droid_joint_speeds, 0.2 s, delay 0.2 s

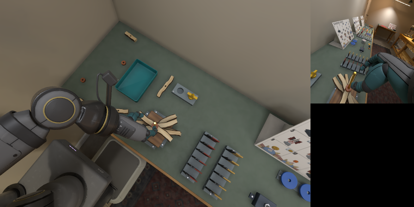R joints 42 -10 39 115 142 -61 -59, 436 -99 338, 42 -7 -90, -17 -99 0, 24, tips 13 14 104, 13 64 105, 5 36 63. Torso joints 573. Base. Camera 417 -138 729, 19 13 -97, 57 -82 0

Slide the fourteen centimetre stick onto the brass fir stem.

[-0.36, 0.87, 0.01, -0.18, -0.72, -0.04, 0.65, 0.71, 0.000, 0.000, 0.000, 0.000, 0.000, 0.000, 0.000, 0.000, 0.000, 0.000, 0.000, 0.000, 0.00]
